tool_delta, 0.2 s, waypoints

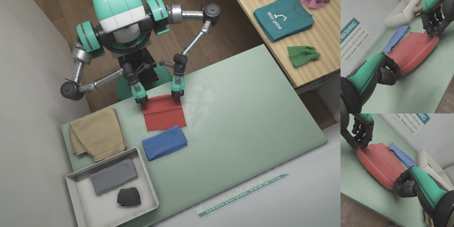R -178 1157 439, 7 99 -14, 46 -15 -88, 0, tips 18 48 122, 19 61 126, 3 54 124, -13 50 122, -27 52 109. L 2 1156 473, -3 99 -15, 12 15 98, 0, tips 16 -45 122, 18 -62 125, 3 -60 125, -13 -55 122, -28 -57 109. Base. Camera 1206, -2 96 29, 100 2 0

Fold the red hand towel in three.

R499502497501500500500t501525486i501476490m501494497r500500500l500500500 L499498498499499500499t504475487i501520492m501508496r500500500l500500500 B500500500
